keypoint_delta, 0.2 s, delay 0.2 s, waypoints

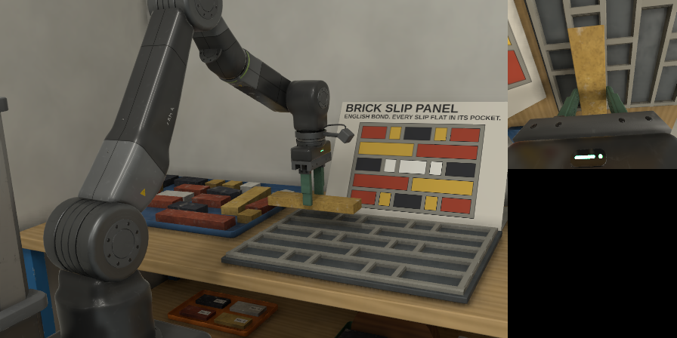R 112 353 1269, 0 100 1, -51 0 -86, 50. Base. Camera 440, -1 22 98, 100 6 0

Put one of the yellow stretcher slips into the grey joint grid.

R527518485497499490507499508 B500500500
